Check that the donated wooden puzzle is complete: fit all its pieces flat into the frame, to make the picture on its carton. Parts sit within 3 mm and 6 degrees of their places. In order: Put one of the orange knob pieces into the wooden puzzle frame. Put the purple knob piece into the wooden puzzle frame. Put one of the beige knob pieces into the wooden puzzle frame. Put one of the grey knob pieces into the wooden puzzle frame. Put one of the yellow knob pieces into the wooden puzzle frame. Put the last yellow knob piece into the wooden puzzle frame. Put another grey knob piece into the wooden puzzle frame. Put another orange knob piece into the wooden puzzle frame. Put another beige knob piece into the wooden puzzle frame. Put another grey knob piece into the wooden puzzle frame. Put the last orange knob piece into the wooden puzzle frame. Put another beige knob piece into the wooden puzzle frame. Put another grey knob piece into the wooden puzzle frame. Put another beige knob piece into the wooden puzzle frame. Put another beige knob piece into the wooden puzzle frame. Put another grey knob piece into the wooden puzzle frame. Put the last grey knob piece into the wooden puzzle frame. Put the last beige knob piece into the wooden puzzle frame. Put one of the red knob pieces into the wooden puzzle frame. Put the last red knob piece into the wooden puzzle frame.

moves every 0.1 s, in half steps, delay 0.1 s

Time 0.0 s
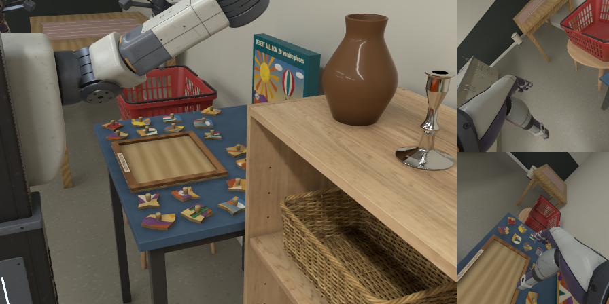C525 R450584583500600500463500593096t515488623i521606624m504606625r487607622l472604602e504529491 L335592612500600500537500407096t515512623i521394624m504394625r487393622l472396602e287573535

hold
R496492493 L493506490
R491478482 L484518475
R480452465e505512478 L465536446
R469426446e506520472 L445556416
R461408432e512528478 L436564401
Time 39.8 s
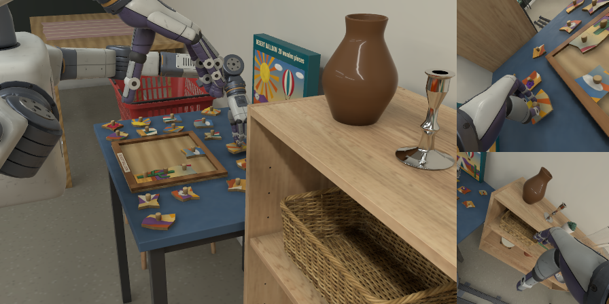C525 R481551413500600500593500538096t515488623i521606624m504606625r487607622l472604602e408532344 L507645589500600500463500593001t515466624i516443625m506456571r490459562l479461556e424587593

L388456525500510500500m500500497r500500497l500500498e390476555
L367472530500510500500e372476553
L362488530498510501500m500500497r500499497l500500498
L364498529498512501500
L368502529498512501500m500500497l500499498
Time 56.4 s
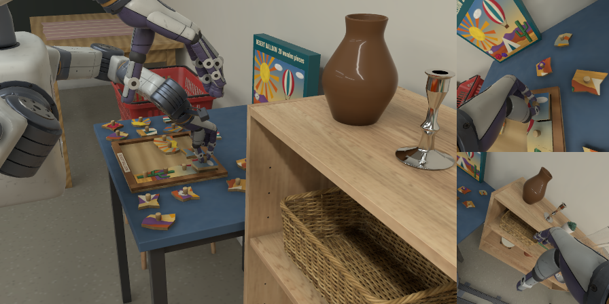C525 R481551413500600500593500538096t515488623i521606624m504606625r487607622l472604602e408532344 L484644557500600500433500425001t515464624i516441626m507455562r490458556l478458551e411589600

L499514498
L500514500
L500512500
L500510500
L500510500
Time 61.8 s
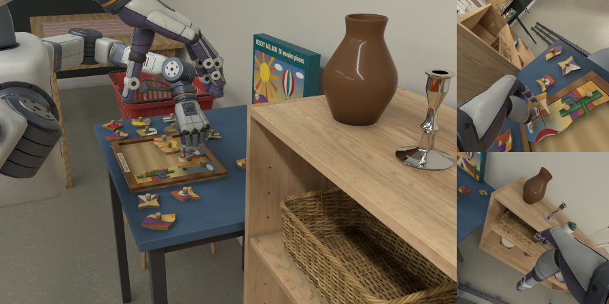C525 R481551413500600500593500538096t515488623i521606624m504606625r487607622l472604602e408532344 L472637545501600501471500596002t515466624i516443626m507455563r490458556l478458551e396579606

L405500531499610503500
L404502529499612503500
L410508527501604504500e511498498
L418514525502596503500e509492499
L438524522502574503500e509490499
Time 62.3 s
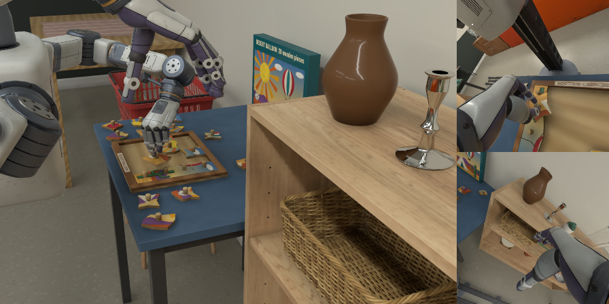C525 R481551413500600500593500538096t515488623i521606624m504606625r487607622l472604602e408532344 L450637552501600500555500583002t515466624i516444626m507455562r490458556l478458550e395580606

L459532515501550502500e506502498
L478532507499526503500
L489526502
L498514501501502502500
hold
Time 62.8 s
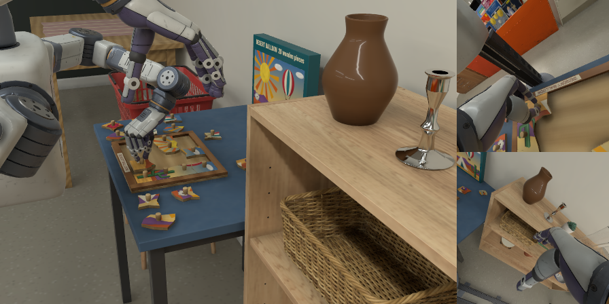C525 R481551413500600500593500538096t515488623i521606624m504606625r487607622l472604602e408532344 L440643554500600499583500556002t515466624i516444626m507455562r490458556l478458550e396580606

L500500500
hold
hold
L499494498500502500500
L499490496
L499496496
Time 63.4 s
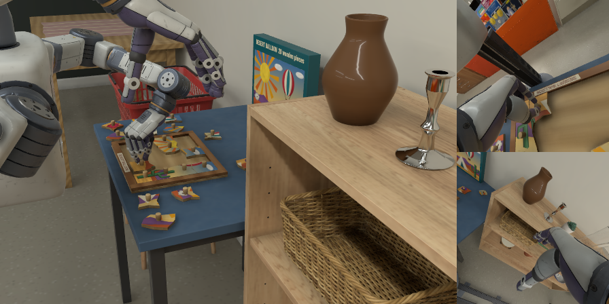C525 R481551413500600500593500538096t515488623i521606624m504606625r487607622l472604602e408532344 L440644555500600500583500556002t515466624i516444626m507455562r490458556l478458550e396580606

L501506497
L499514496500502500500
L497512492
L497510492500502500500
L499508496
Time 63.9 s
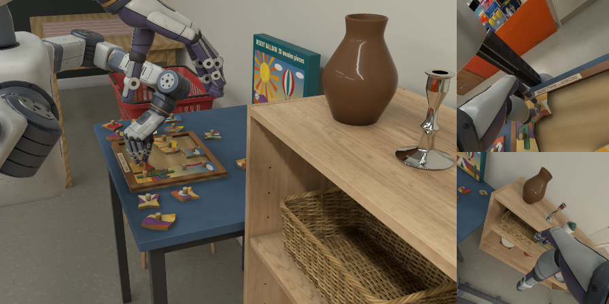C525 R481551413500600500593500538096t515488623i521606624m504606625r487607622l472604602e408532344 L440645553500600500583500555002t515466624i516444626m507455562r490458556l478458550e397581605

hold
L500504500
hold
hold
L500500500
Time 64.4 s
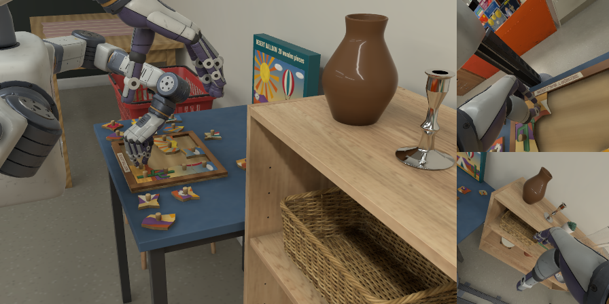C525 R481551413500600500593500538096t515488623i521606624m504606625r487607622l472604602e408532344 L440646553500600500584500555002t515466624i516444626m507455562r490458556l478458550e397581605

Lt501496499i501504499
L500498500t500499500i500499500
Lt500502500i500498500
L500498500t500504500i499496500
L500498500t500509500i499489500m500500502r500501502l500501501
Lt500507500i499491500m500503504r500502506l501502505
L500488500t500502500m500500505r500500505l500502504
L500474500m500502505r500501503l501501505
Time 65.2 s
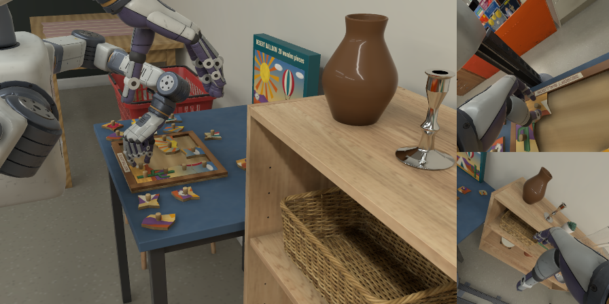C525 R481551413500600500593500538096t515488623i521606624m504606625r487607622l472604602e408532344 L440645553500600500584500555014t515474624i515434626m507456565r490459558l478459552e397581605

L507462493500494500500t500499500m500500507r500500502l501501504
L520458480500486500500r500500502l501501504
L545464456500468500500r500500502l500500502
L572480431500448500500m500499502r500500502l500500501e553496487
L592494414500432500500r500500502e566500481
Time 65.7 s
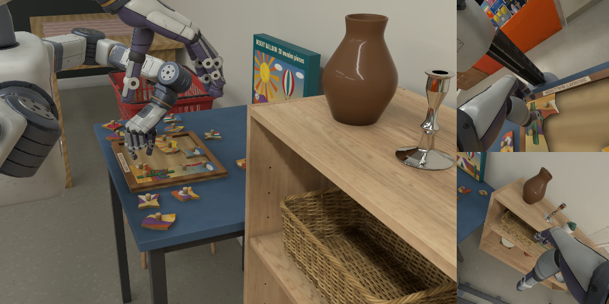C525 R480551413500600500593500538096t515488623i521606624m504606625r487607622l472604602e408532344 L443638549500600500578500562014t515474624i515432626m507457573r490459563l479461559e399579605

L599500407500426500500r500500502
L597508408499426498500
L591524412499432498500
L575536428499442498500
L554538448499458498500
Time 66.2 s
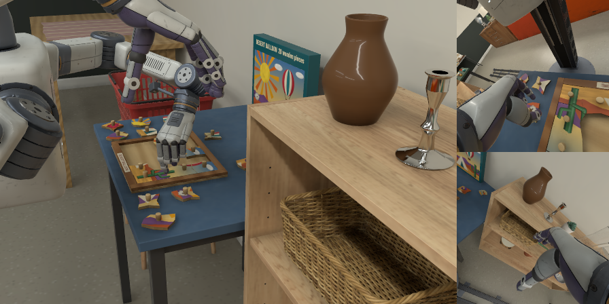C525 R481551413500600500593500538096t515488623i521606624m504606625r487607622l472604602e408532344 L465638529499600501533500594014t515474624i515432626m507456574r490459566l479461559e414581600

L530528473499476498500
L512518490
hold
L500502500
hold
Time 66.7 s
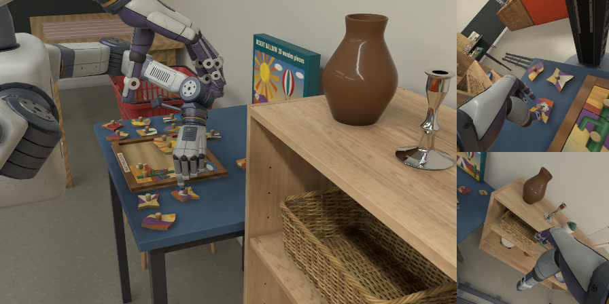C525 R481551413500600500593500538096t515488623i521606624m504606625r487607622l472604602e408532344 L473644522499600500514500599014t515474624i515432626m507456574r490459566l479461559e419584597

L500502500t500495500i500507500e500494500
L500516500e500498500
L500530500i501507499
L500532500t500496500i501507499
L500522500t500496500i501506500
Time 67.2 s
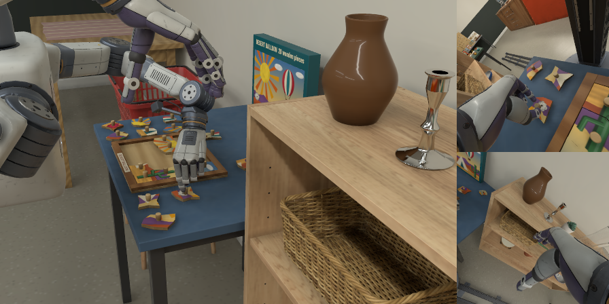C525 R481551413500600500593500538096t515488623i521606624m504606625r487607622l472604602e408532344 L473648522500600500514500599006t515469624i516440625m507456574r490459566l479461559e419585597

L500510500t500496500
Lt500498499i500502499
Lt501494498i501506497m500500498r500500498l500500499
Lt500492497i501508496m500500497r500500497l501500497
Lm500500497r500500497
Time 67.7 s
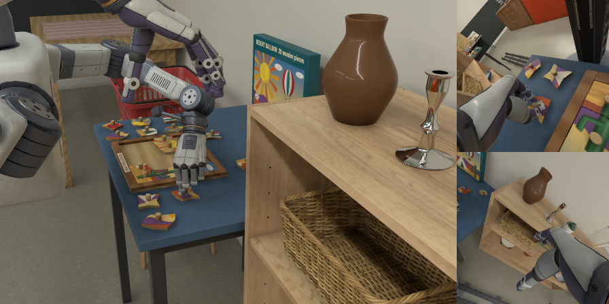C525 R481551413500600500593500538096t515488623i521606624m504606625r487607622l472604602e408532344 L473650522500600500514500599002t515467624i516443625m507456573r490459565l479461559e419586597

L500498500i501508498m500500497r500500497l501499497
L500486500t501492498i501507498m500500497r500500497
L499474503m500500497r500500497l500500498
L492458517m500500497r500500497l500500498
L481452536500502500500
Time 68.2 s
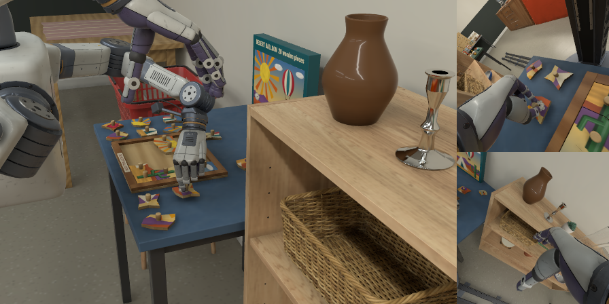C525 R481551413500600500593500538096t515488623i521606624m504606625r487607622l472604602e408532344 L473646522500600500514500599001t515466624i516444625m507456568r490460560l479460554e419585597

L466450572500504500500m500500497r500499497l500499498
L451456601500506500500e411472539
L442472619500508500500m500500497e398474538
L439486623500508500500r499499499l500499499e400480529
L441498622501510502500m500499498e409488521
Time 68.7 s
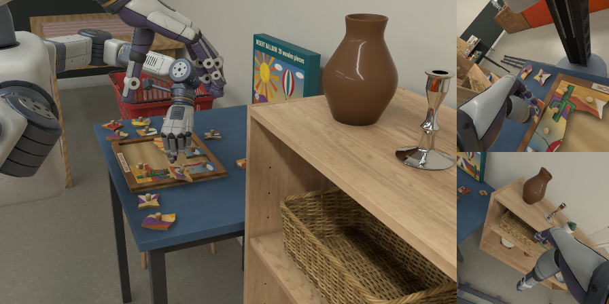C525 R481551413500600500593500538096t515488623i521606624m504606625r487607622l472604602e408532344 L463637542501600500518500598000t516461623i517449623m507456564r490459557l479459552e403579604

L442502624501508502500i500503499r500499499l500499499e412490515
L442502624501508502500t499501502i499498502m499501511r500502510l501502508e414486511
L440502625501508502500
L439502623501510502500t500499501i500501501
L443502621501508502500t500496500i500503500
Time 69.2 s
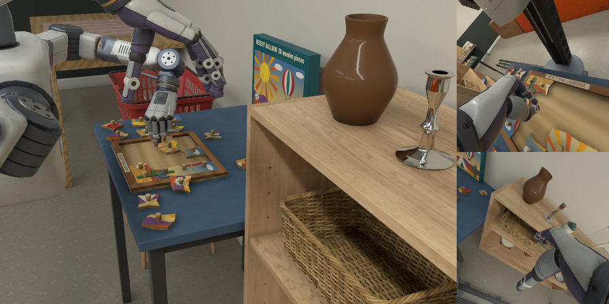C525 R481551413500600500593500538096t515488623i521606624m504606625r487607622l472604602e408532344 L449637571500600500525500597000t515462624i516446625m506457573r490460565l479461558e382576607

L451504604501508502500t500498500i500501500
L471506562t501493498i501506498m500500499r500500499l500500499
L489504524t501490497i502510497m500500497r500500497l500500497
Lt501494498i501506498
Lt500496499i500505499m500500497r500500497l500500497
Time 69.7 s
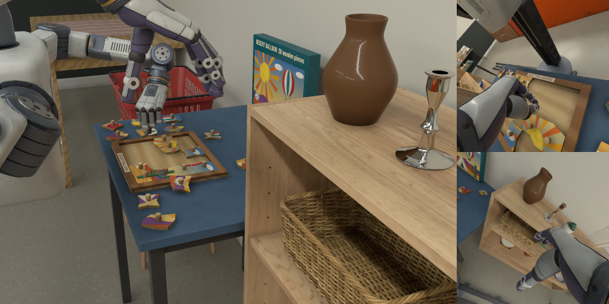C525 R481551413500600500593500538096t515488623i521606624m504606625r487607622l472604602e408532344 L440637587500600500529500596000t515459624i517448626m506456572r490460564l479461557e373576607

L503498491t500497499i500502499l501500499
L511498476503502501500t500504500i499493501m500500501r500500501l501500501
L525496448507504503500t500511500i499486501m500500503r500500502l500500503
L541498413510504505500t500514500i498485500m500500502r500500502l500500504
L553498391512504507500t500510500m500500502r500500502l500500502
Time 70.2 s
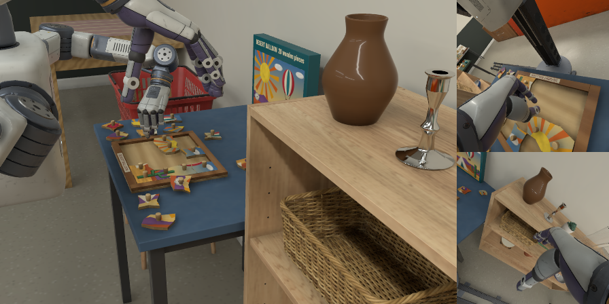C525 R480551413500600500593500538096t515488623i521606624m504606625r487607622l472604602e408532344 L444637581499600503530498595004t515467625i516440626m506456572r490460564l479461558e375576607

L557500382514506507500m500500502l500500501e597508494
L558500381514506507500i500498500e611504487
L557500382514506507500e617504478
L555500383514506507500e621506469
L555500383513506506500e623506458
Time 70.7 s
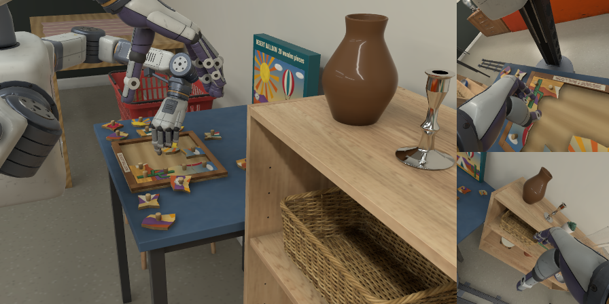C525 R481551413500600500593500538096t515488623i521606624m504606625r487607622l472604602e408532344 L457637554492599515535489593015t515474625i515433626m506456575r490460565l479461559e398578605

L553502387513506506500e622502449
L550502393512506504500e613500443
L542510411512504504500t500499500
L531518437508502502500
L516522466
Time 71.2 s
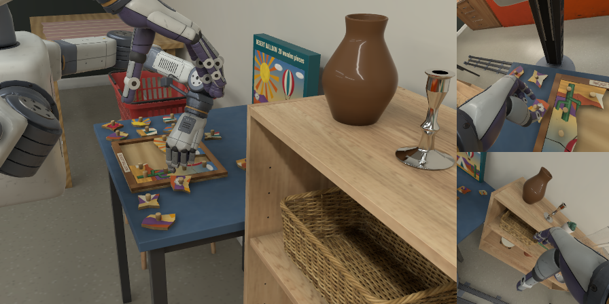C525 R481551413500600500593500538096t515488623i521606624m504606625r487607622l472604602e408531344 L469638530489596526540480590014t515474625i515433626m506456575r490460566l479461559e426579594

L506514487500502500500
hold
hold
hold
L502510506503500501500t500494500i500505500
L502520511
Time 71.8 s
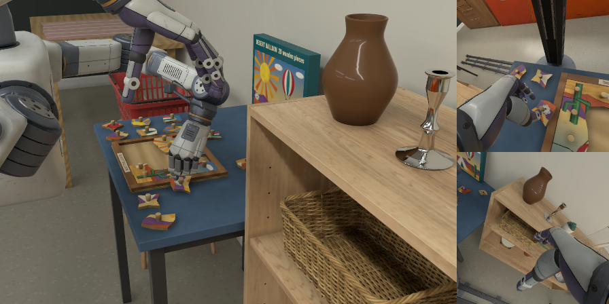C525 R481551413500600500593500538096t515488623i521606624m504606625r487607622l472604602e408532344 L470640527489596527541480589014t515474625i515433626m506456575r490460566l479461560e431580590

L500530514503500501500t500495500i500506500
L498530511t500495500i500506500
L498526508t500495500i501506500
L498518504t500495500i501506500
Lt500498499i500504499
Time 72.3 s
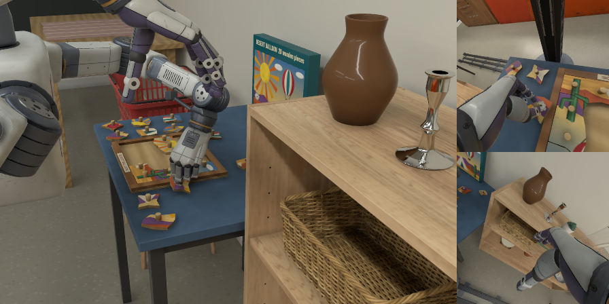C525 R481551413500600500593500538096t515488623i521606624m504606625r487607622l472604602e408532344 L470646530488595528541479589002t515466625i516441626m506456575r490460566l479461560e430583590

Lt501493497i501507497m500500498r500499499l500500499
Lt501490496i501509496m500500497r500500497l501500497
Lm500500497r500500497
Lm500500497r500500497l501499497
L500498500t501491498m500500497r500500497
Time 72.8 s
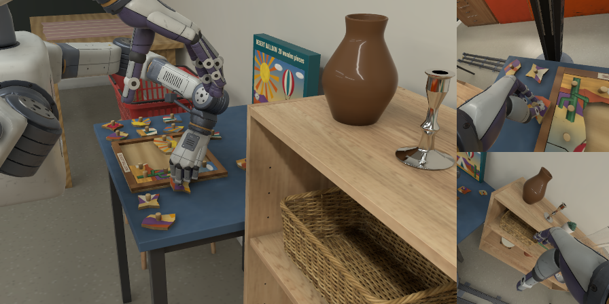C525 R481551413500600500593500538096t515488623i521606624m504606625r487607622l472604602e408532344 L470647530488595528541479589001t515465624i516442625m506456572r490460563l479461557e430583590

L500488500m500500497r500500497l500500498
L498474504m500500497r500500497l500500498
L491458520497498499500e482476516
L481452541494494499500m500500497r500499498l500499498e459472532
L463458579491490497500e416474555
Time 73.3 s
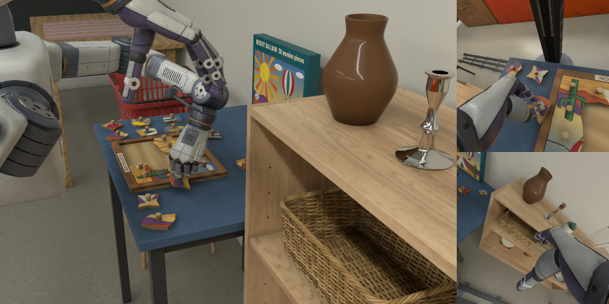C525 R481551413500600500593500538096t515488623i521606624m504606625r487607622l472604602e408532344 L469643531488595528541479589001t515465624i516442625m506456568r490460559l479460554e429581591

L447472609487488494500m500500497r500499498l500499498e376488566
L435488628486486493500e353494565
L435494631486486493500m500499497r500499499e352492551
L435500631486486493500e357494536
L437498630486486493500e367492523
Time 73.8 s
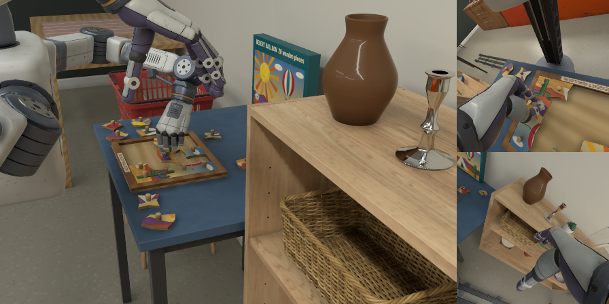C525 R481551413500600500593500538096t515488623i521606624m504606625r487607622l472604602e408532344 L457637555491598517531486594001t515465624i516442625m506455564r490459556l478459551e402577605

L438500631486484493500r499498499e376492512
L437502630486486493500e392490503
L439508623486486493500e408490498
L445514610488488493500
L459524584491490494500
